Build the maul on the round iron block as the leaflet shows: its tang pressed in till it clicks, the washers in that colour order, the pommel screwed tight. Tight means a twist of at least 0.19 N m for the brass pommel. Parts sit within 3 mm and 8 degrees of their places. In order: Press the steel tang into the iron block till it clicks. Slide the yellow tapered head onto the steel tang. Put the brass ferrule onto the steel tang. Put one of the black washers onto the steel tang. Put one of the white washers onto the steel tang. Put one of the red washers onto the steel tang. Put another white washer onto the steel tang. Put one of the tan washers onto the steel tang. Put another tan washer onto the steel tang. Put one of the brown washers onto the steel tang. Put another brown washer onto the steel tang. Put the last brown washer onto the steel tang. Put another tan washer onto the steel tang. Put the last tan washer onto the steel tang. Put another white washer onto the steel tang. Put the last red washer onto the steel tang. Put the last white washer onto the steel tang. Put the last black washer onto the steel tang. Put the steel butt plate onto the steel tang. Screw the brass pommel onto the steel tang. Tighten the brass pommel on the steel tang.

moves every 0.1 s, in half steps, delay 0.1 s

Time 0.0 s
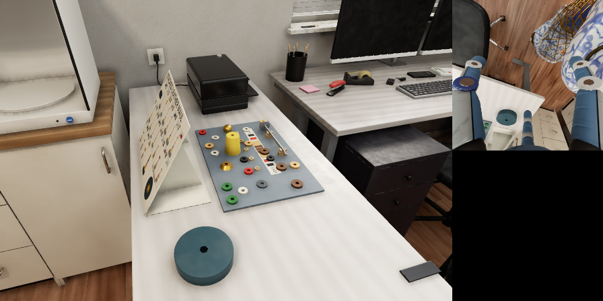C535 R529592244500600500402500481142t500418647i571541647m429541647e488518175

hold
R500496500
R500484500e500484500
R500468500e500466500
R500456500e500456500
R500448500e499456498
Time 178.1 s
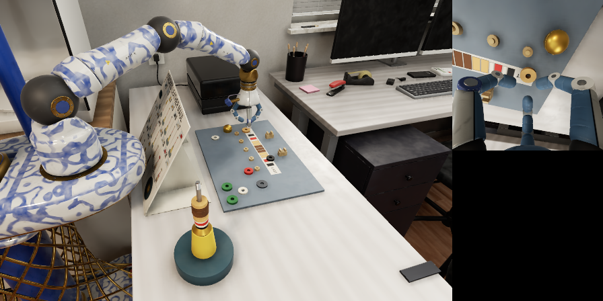C535 R518643496500600499494501600035t500471632i521512631m479512631e454548457

R496514499502502499500
R493526498i501500500
R493530496e494510508
R495528497
R496526499
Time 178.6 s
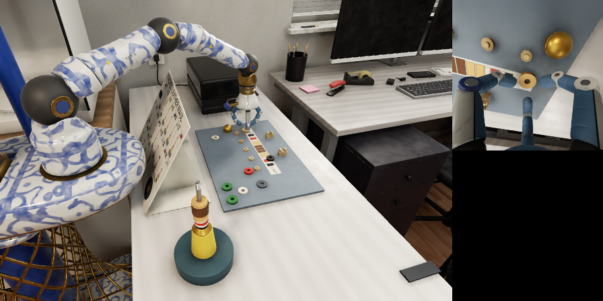C535 R517648496500600500495500600041t500471633i525514632m476514633e454550458

R498520501
R500512500
hold
hold
Rt500503500i498499500m502499500
Rt500506500i496498500m504498500
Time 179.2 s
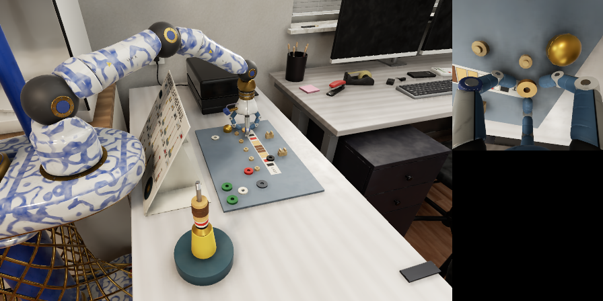C535 R517651496500600500495500600041t500471633i525514632m476514633e454551458

hold
Rt500504500i496498500m504497500
Ri496498500m504497500
Rt500503500i496498500m504497500
Rt500499499i499500499m501500499
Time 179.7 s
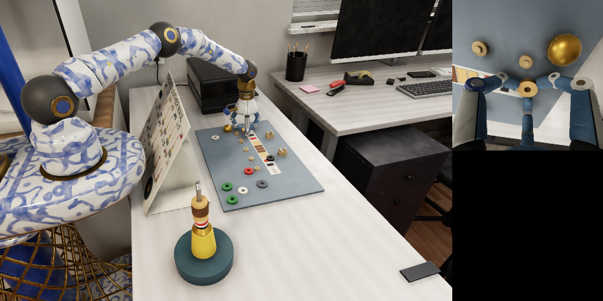C535 R517651496500600500495500600029t500478633i520511633m481511633e454551458

Rt500501498i497498498m504498497
R500498500t500502498i496498497
R499478498t500503499i496497498m505497498
R498456494m504498499
R494434479
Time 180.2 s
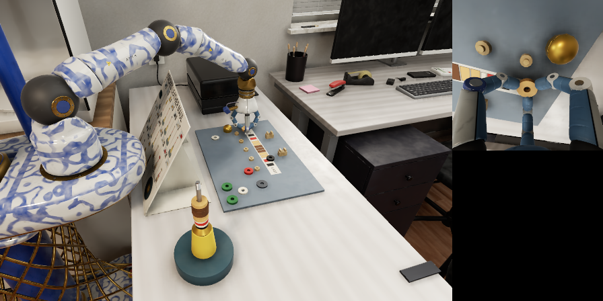C535 R517649496500600500495500600027t500477632i519511632m482510632e454550458

R489424459500502500500
R484430432500506500500m503497498
R479444412501510502500e474412472
R479452402499512502500
R478454400499512502500
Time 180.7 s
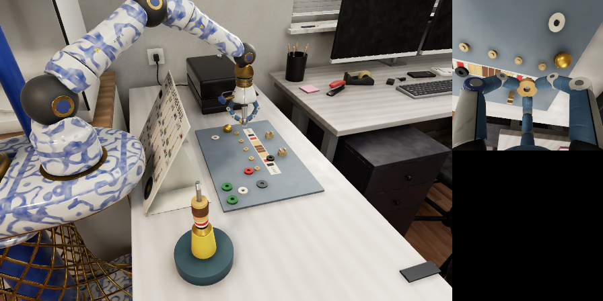C535 R514632480501600501500499600027t500477632i519510632m482510632e449530453

R478456398498510501500
R478456398498510501500
R478456398499510502500
R478456400499510502500e478448456
R478456398499510502500e474452457
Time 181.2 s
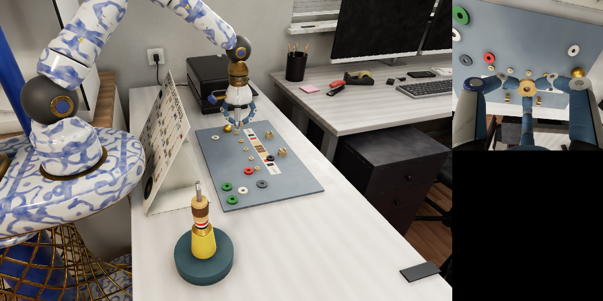C535 R508620454501600501510498600027t500477632i519510632m482510632e443511441

R476456401499510502500
R478456400498510501500
R480456400498510501500
R480456400499510502500
R478456400499510502500
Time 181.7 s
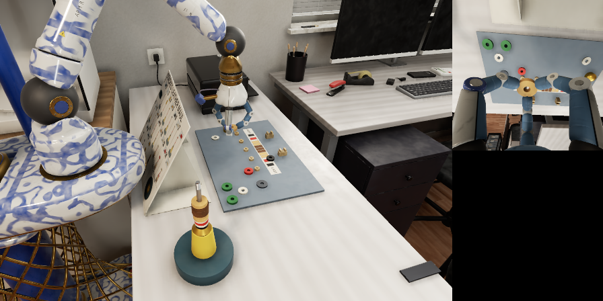C535 R502607426501600502519498598027t500477632i519510632m482510632e435496424

R478456398498510501500
R478456398498510501500
R480456400499510502500e475478459
R480456400499510502500
R478456400499510502500
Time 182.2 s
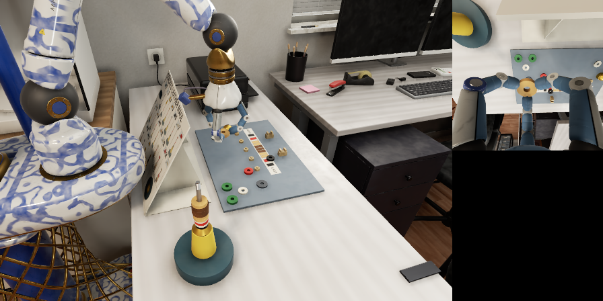C535 R497597403501600502527498596027t500477632i519510632m482510632e429490413

R480456398498512501500
R480458398498514501500t500503498i498497499m503497498
R480462398498514501500
R479468396
R479474394499504502500
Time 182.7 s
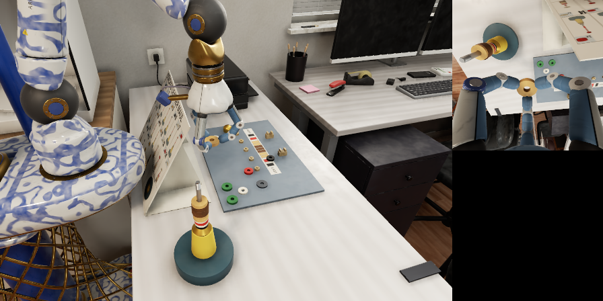C535 R491585374501600501537498593028t500477632i519510632m482510632e422486400

R480482398
R480488406
R483496426
R489498449
R495500474
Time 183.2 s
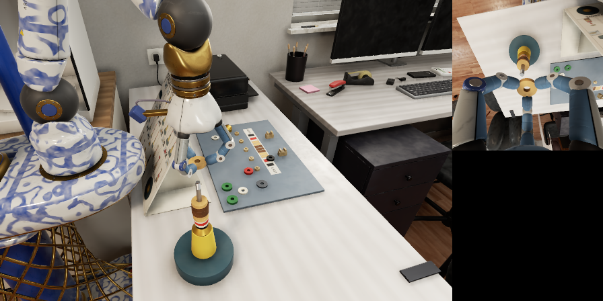C535 R486583353500600502538499593028t500477632i519510632m482510632e425487397

hold
hold
R500500500498500501500
hold
hold
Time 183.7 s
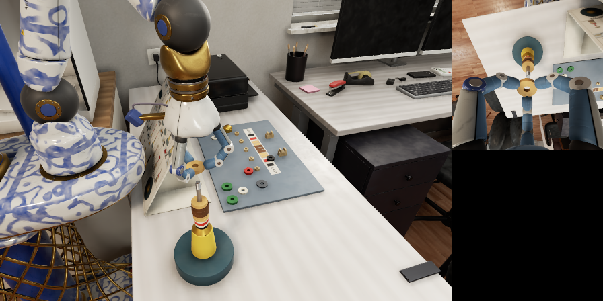C535 R486583351500600500538500593028t500477632i519510632m482510632e426487397

R503518503e513504509
R503536505e523508510
R502540506e523510509
R501534502
R500528500
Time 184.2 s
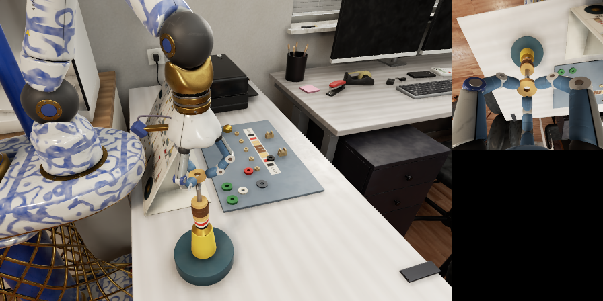C535 R486590352500600500538500593028t500477632i519510632m482510632e430489398

R500528500
R501540502
R500552500
R500548500i497498498m502497498
R500534500
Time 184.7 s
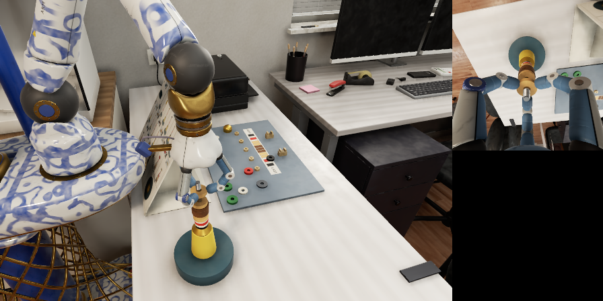C535 R486600352499600500538500593028t500477632i519510632m482510632e436491399

R498518501
R500506500
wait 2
Rt500502499i498498499m502498499
R500500500t500501500i499499500m501499500
Rt500499500i501500500m499500500
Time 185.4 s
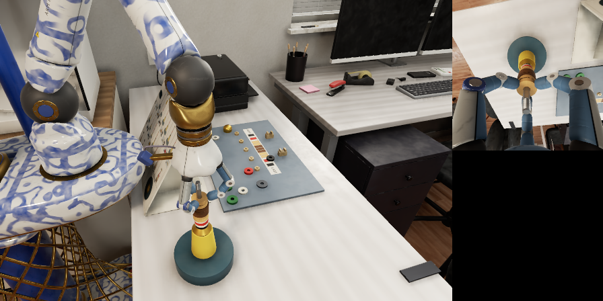C535 R486604352500600500538500593028t500477632i519510632m481509632e439493398

Rt500499500i501501500m499501500
Rt500498500i502501500m498501500
Rt500498500i502501500m498501500
Rt500498500i502501500m498501500
Ri502501500m498502500
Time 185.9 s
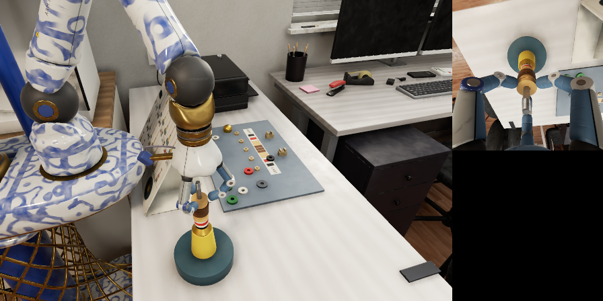C535 R486604352500600500538500593034t500474632i522511632m479511632e439493398

Ri501502500m498502500
hold
R500496500
R500476500
R500452500
R501426504
R504410515e445478502
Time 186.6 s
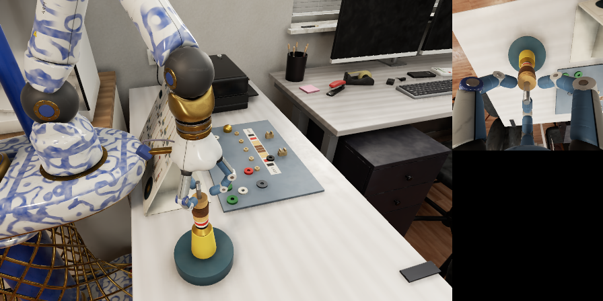C535 R486597352500600500538500593037t500473632i523513632m477513632e433490398

R514426546500498500500e449482509
R525456580500496500500e462488514
R531488602501494502500
R532508607500494500500
R530520608502494499500
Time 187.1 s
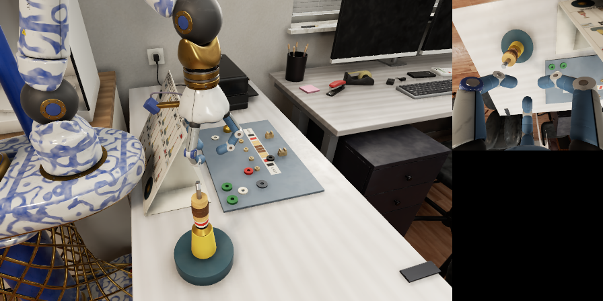C535 R491584370500600500535500594037t500473632i523513632m477513632e424487402

R529522610502494499500
R524526609502494499500
R520530610502494499500
R516532608502494499500e515514548
R514536608502494499500
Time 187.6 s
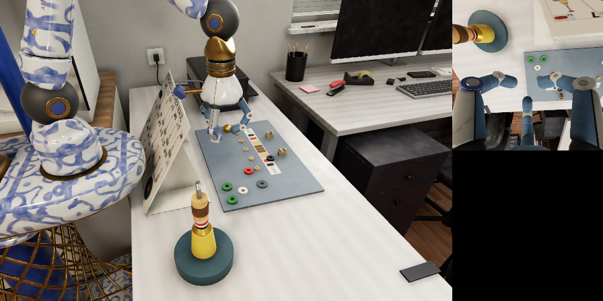C535 R497590396500600500531500595037t500473632i523513632m477513632e427489409

R511540607502494499500
R507542606502494499500
R502546603501494498500
R498548604501494498500
R493552601502494499500
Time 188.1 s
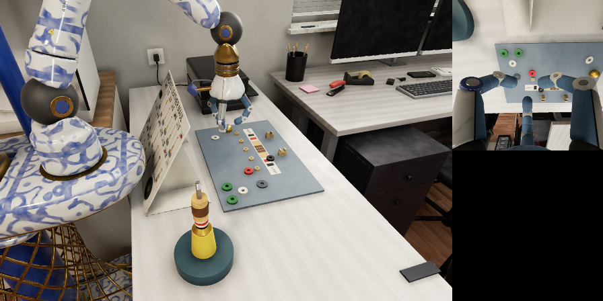C535 R500603426500600500525500597037t500473632i523513632m477513632e431495425

R491556600502494499500e511532557
R488558596e507536560
R483558595499494498500
R481562594502494499500
R479564592502494499500
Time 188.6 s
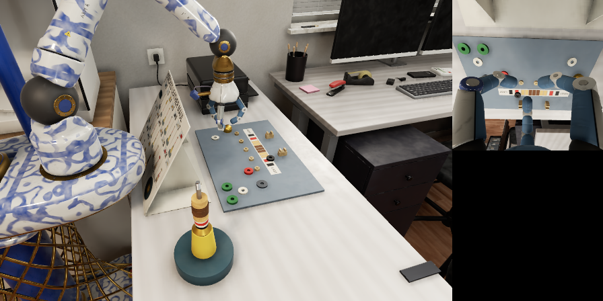C535 R497616450500600499521501598037t500473632i523513632m477513632e433503438

R476566589502494499500
R471568586
R472566582502496499500e495550553
R475562577501494498500
R479548561
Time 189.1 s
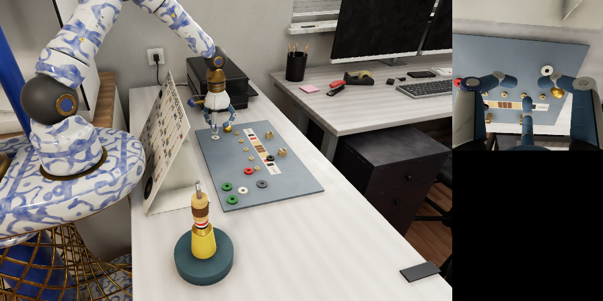C535 R489636475500600499516501599037t500473632i523513632m477513632e433518454

R486534541502498499500
R493516520
hold
R500500500
hold
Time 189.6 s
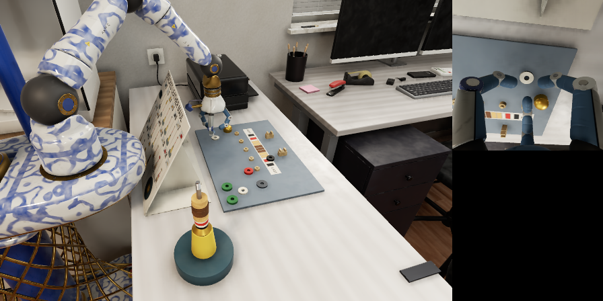C535 R486642483500600500514500599037t500473632i523513632m477513632e433522457

hold
hold
R501512498
R501526498
R501532498
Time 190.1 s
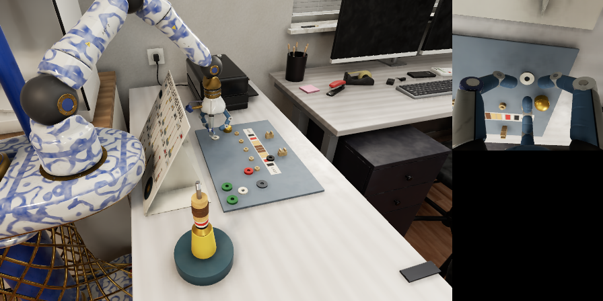C535 R486644482500600500514500599037t500473632i523513632m477513632e434522457

R502528499
R500524500
R500520500
R500512500
hold
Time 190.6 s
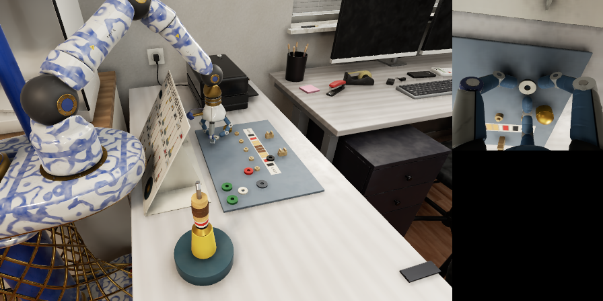C535 R487651482500600500514500599037t500473632i523513632m477513632e437527459

hold
hold
Rt500506500i496498500m504498500
hold
Rt500505500i496498500m504498500
Rt500503500i496497500m504498500
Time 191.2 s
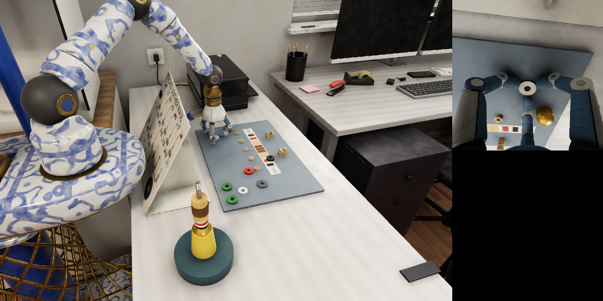C535 R487651482500600500514500599029t500478632i520512632m480511632e437527459

Rt500503500i496497500m504498500
Rt500503500i496497500m504498500
Rt500499499i499500499m501499499
Rt500501498i497498497m504498497
Rt500502498i496498497m505497497
Rm504498498
R499490498
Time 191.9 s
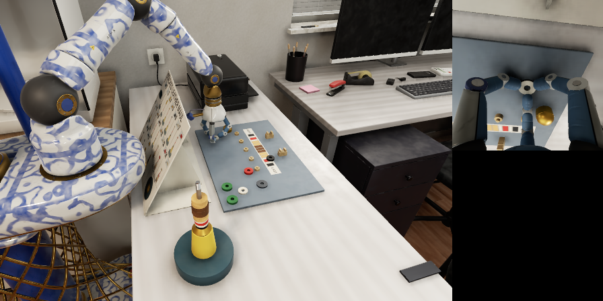C535 R487651482500600500514500599023t500480632i517509632m483509632e437527459

R499468498
R504442491
R511418479500502500500
R518410458498504501500e483446465
R526414440498506501500e488448462
